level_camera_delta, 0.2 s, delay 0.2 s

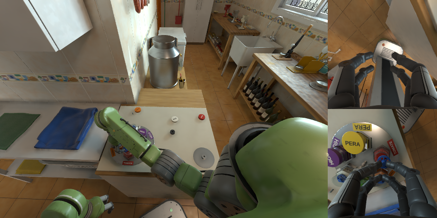R -229 647 316, 1 100 0, -48 1 -88, 6, tips 19 -7 146, 18 16 146, -18 4 147, -18 -6 146. L -262 675 26, 0 100 0, 67 0 74, 40, tips 18 28 147, 18 -28 146, -18 -28 146, -18 28 147. Base. Camera 773, 0 74 68, 100 0 0

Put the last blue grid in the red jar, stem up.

R501502500500500500494t500510495i500484494m500483490r500517491 L500500500500500500499i500500500m500500500r500500500 B500500500
